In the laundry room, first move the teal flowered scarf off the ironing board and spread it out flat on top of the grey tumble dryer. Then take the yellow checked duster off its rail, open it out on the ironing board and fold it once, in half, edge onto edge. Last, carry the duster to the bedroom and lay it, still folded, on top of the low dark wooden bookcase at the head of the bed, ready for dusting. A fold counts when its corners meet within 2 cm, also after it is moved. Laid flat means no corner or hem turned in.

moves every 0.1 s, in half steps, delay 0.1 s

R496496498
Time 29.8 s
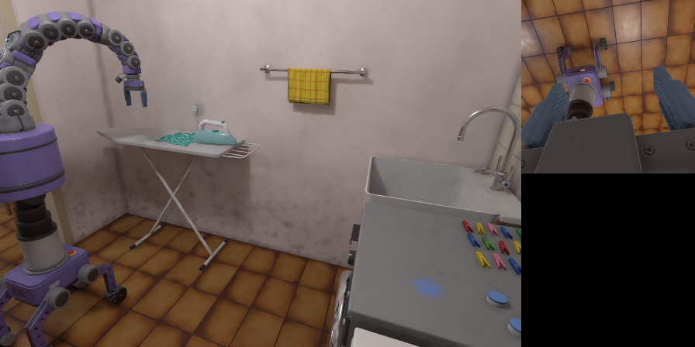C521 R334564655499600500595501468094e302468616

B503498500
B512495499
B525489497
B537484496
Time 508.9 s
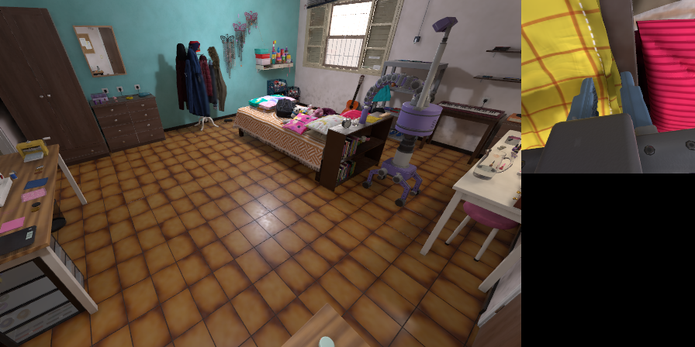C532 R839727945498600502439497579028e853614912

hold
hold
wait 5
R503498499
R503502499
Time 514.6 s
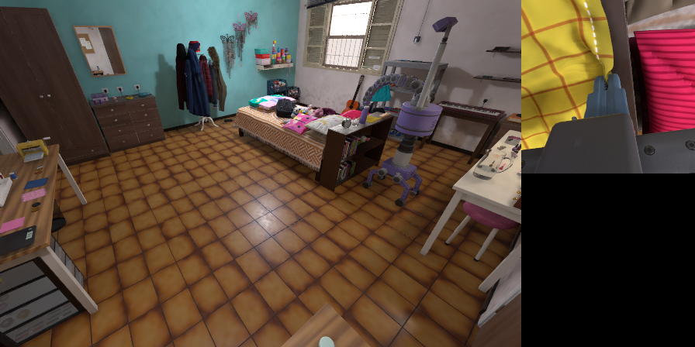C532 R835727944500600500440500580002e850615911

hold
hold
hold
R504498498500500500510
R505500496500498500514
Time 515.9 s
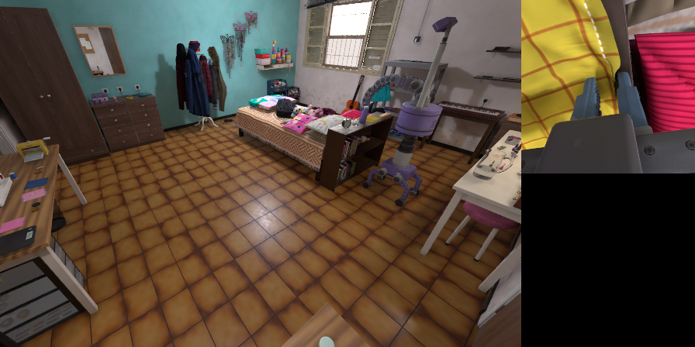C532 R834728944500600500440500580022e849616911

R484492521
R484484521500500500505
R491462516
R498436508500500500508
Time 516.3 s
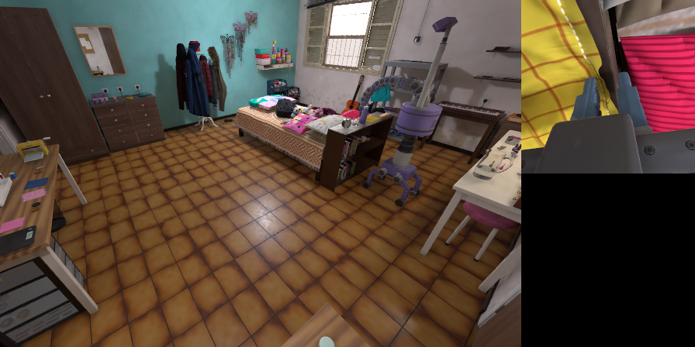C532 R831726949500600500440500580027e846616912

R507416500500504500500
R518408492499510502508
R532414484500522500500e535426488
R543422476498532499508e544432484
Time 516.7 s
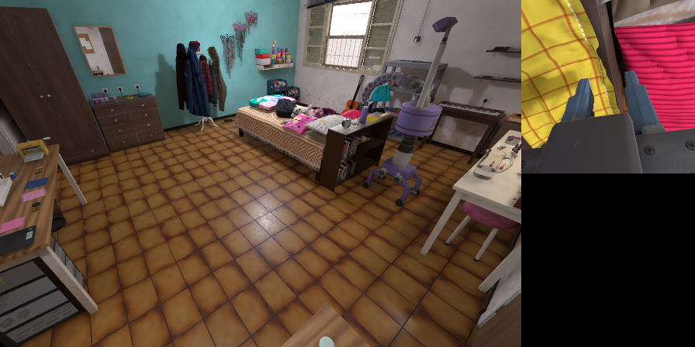C532 R832711949500600500442500582041e850604911

R551432467498536499500
R555432469498538499508
R555432469498538499500
R554432471498538499508
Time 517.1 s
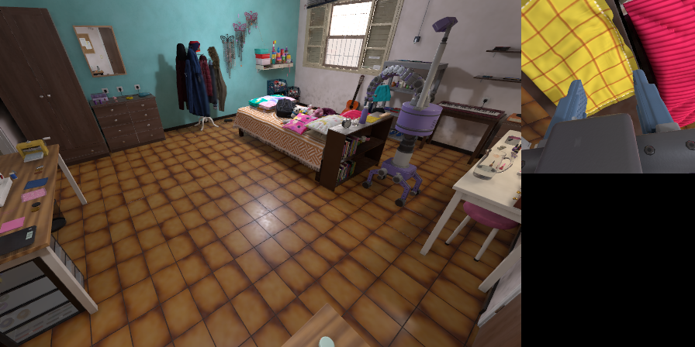C532 R841696943499600500464500593057e863588908

R554434466498538499500
R552434465498538499507
R550436462498538499500
R546440460498538499504
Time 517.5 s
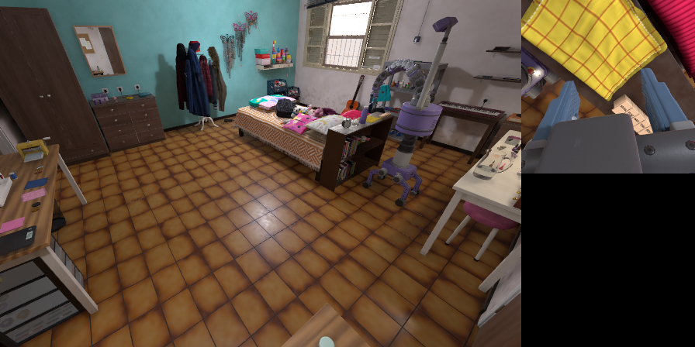C532 R852682936500600500491500600072e878574905

R542444459499538497500
R537450455498536496504
R534450453496536495500
R534452448496538495505
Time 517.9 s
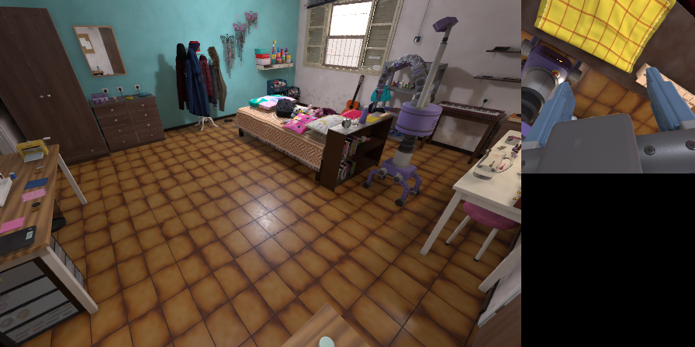C532 R861670928501600500519500598080e888562899

R532452449498538496500
R532452447498536496504
R532454447496536495500
R530454448496538495504
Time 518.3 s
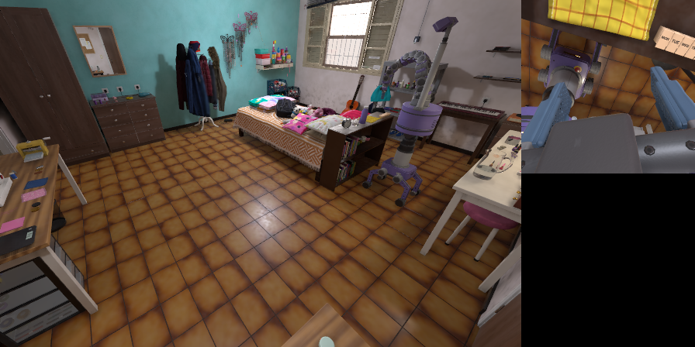C532 R868661917504600498544501590089e893551891

R530458448496536495500
R527460453498530496500
R519470467498522496500
R512482479497514498500
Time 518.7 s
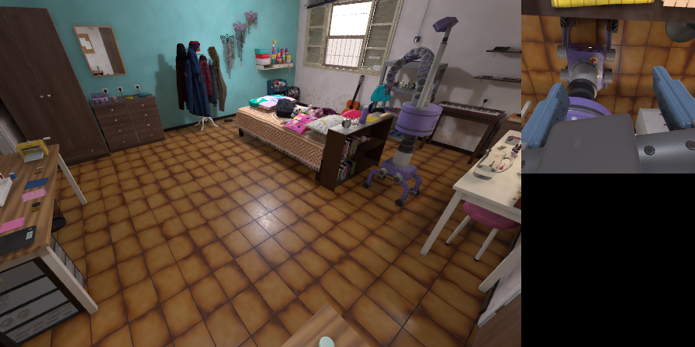C532 R874652907506600495565500576093e898543882

R505492491
R502496497500502500500
hold
hold
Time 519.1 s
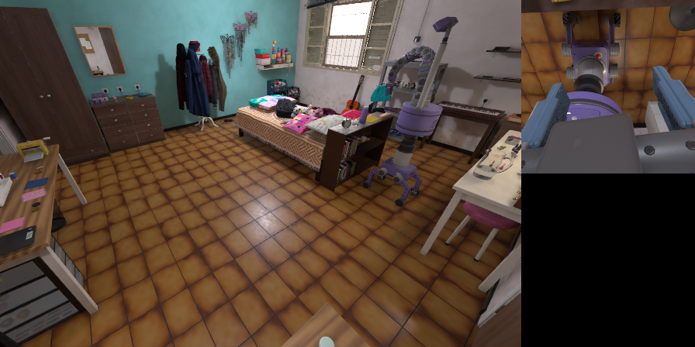C532 R875650904506600493570500571093e899541880

hold
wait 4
R499508502
R496522507502502501500
R493546517
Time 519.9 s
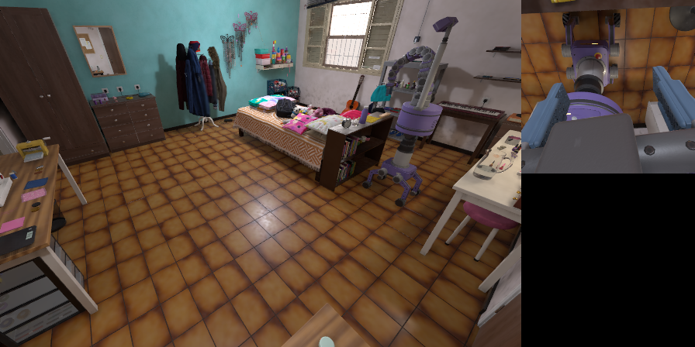C532 R875651905506600494570500571093e897543881

R493568524502504501500
R491584532502504504500
R489590535504504505500
R489594535505504503500
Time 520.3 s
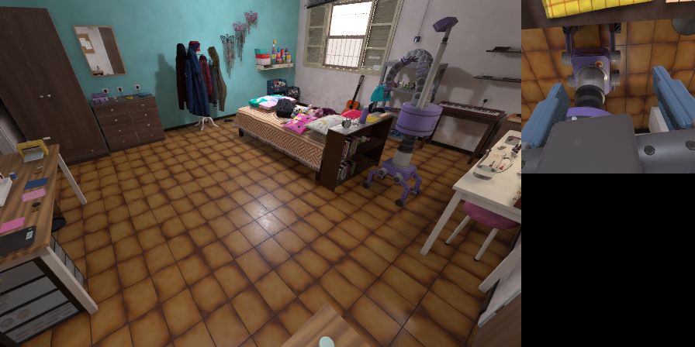C532 R873664910505600494572501569093e893551889

R488594537505504503500
R485594538505504503500
R488594537505506503500
R487592539
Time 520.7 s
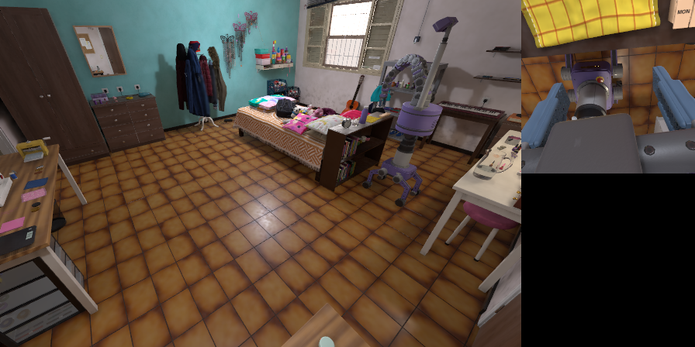C532 R870685918503600496574501567093e886567901

R489592535505504503497
R488590532505504503500
R490582529505504503500
R493572517
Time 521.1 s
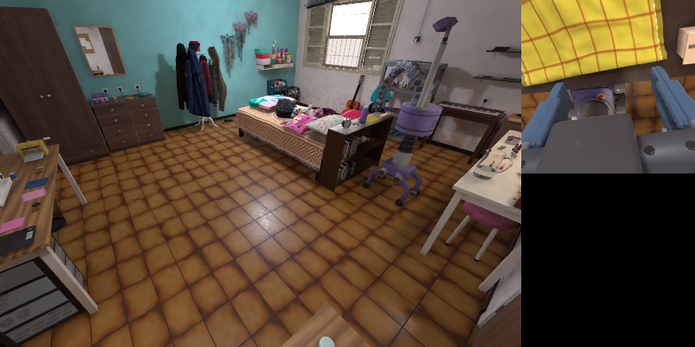C532 R868706926501600498576500564090e881586911

R495564509503502502500
R499558506
R501554503
R501544498
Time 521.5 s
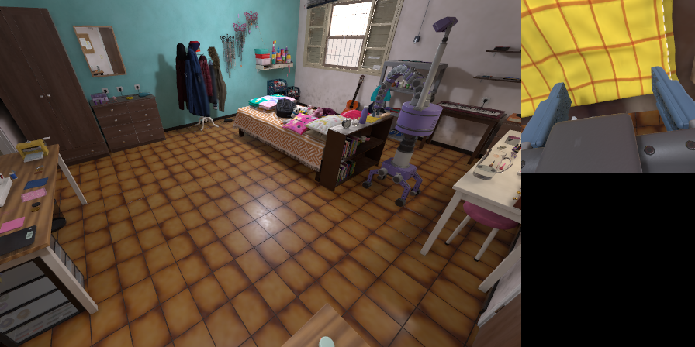C532 R867721929500600500577500563090e878600915

R499530497
R500514496
hold
hold
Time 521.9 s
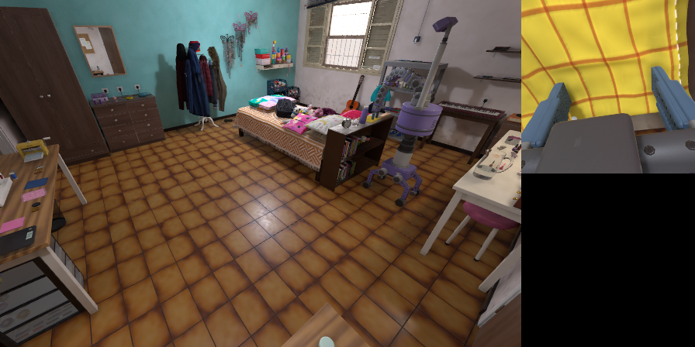C532 R867728929500600500578500563090e876607916

hold
R501498498
R501500498
R501502498
hold
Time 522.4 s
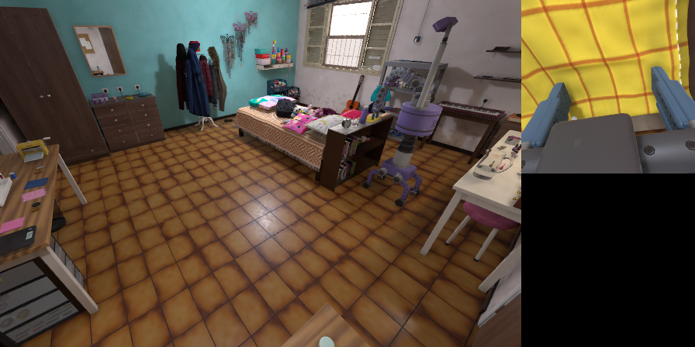C532 R867729929500600500578500563090e877607916

R499500497
R501502498
R501502498
R501502498
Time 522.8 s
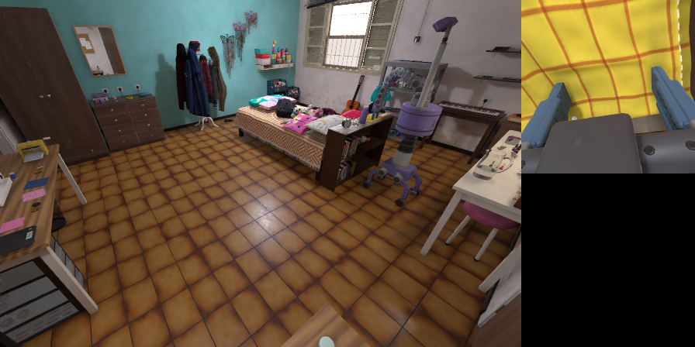C532 R867729929500600500577500563090e876608916

R502502497
R508502491500502500500
R511502485500506500500
R515502481500508500500
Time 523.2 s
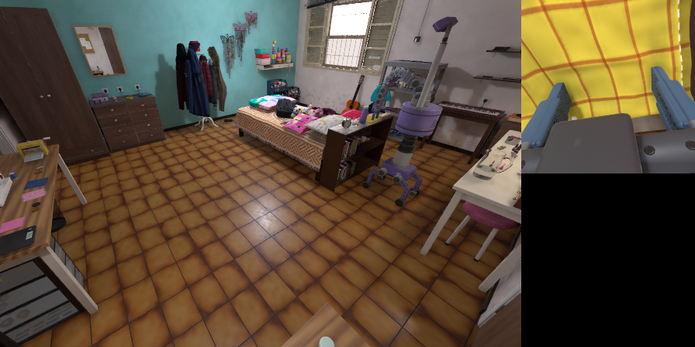C532 R867729928499600500578500562090e877608916

R516502479500506500500
R515502481500506500500
R510502487
hold
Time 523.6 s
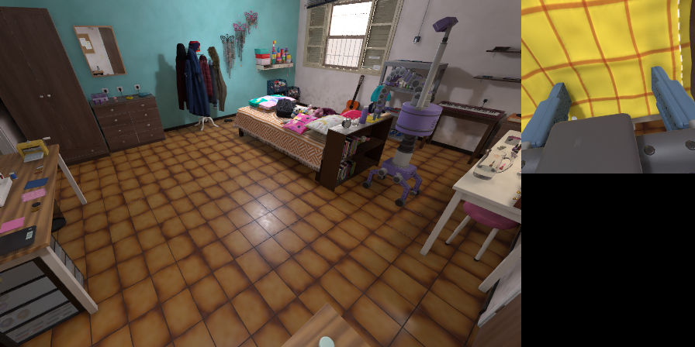C532 R870729924499600501581500558090e878607916

hold
hold
R502488497
R502476497
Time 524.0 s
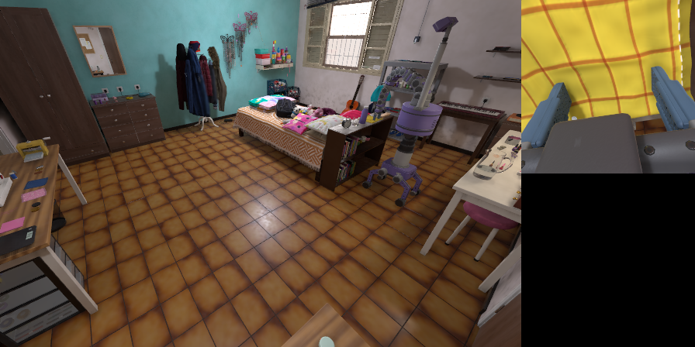C532 R870729924499600500581500558090e878607916

R504452498
R504430498
R505410499499498497500
R509402496498494496500
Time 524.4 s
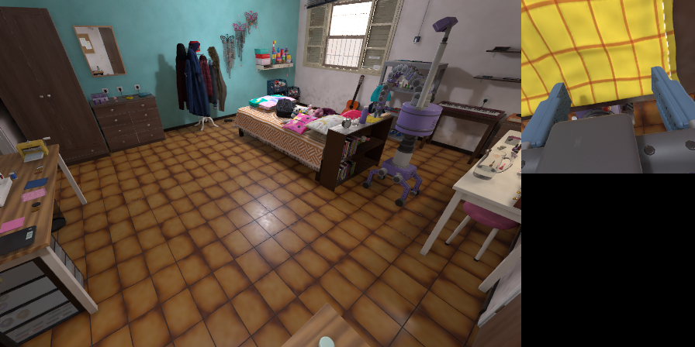C532 R871718924499600500581500558090e880598914

R514398492497490498500
R519400490497488498500
R522400490496488495500
R519400490496488495503
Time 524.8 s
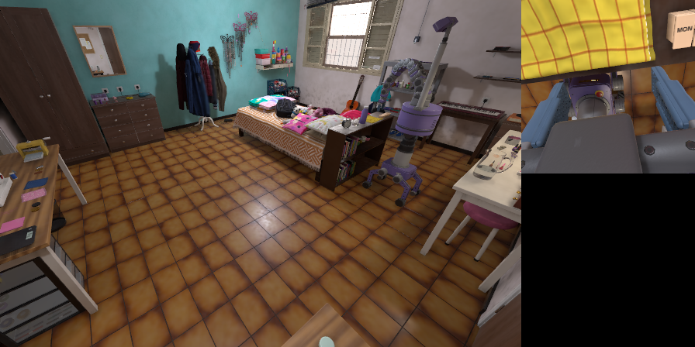C532 R874697923501600499577500564090e886579908

R520400489494486494500
R519398490496486495500
R520400489496488495500
R520400489495488497500
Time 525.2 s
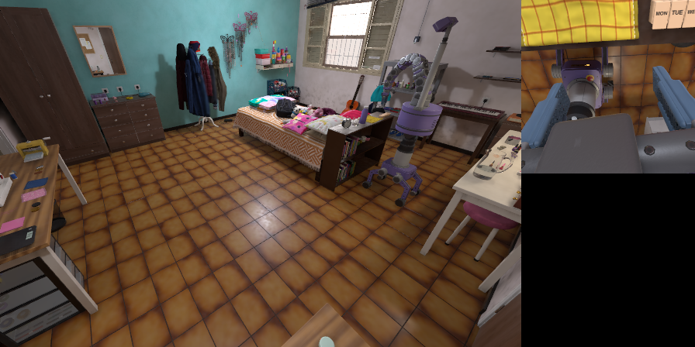C532 R878676921504600497570499572093e893562900

R519408490495488497500
R517420491496490495500
R511444493496492495500
R506462497
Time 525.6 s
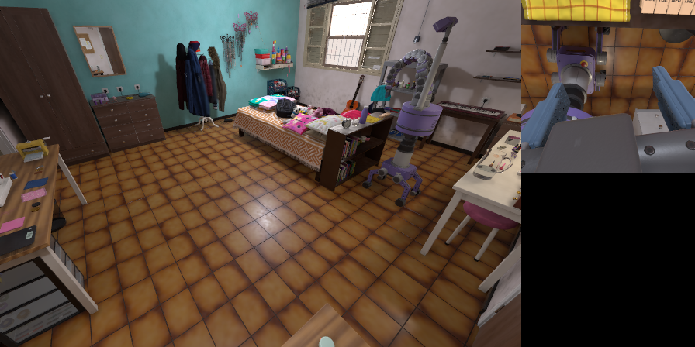C532 R882658919507600495564500577093e899550892

R504480498
hold
hold
hold
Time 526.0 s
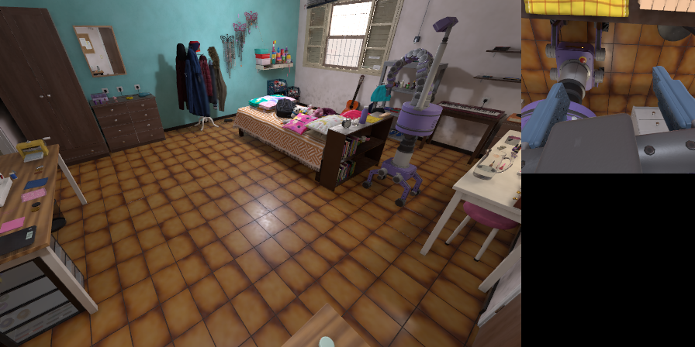C532 R882655919508600494563500578093e901547890

hold
hold
hold
hold
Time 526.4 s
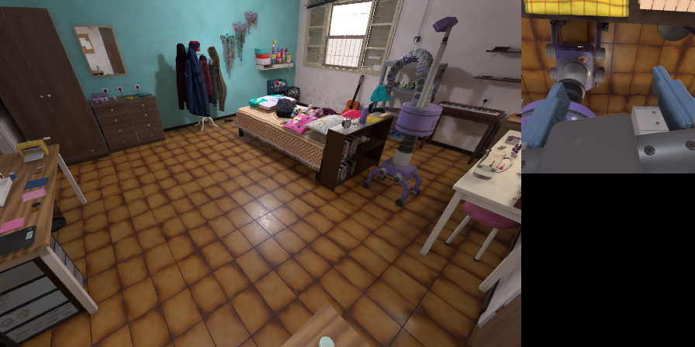C532 R882655919508600494563500578093e901547890

hold
hold
hold
hold
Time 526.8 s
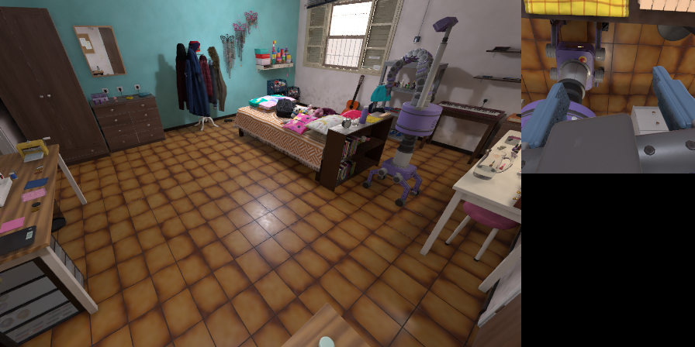C532 R882655919508600494563500578093e900547890

done
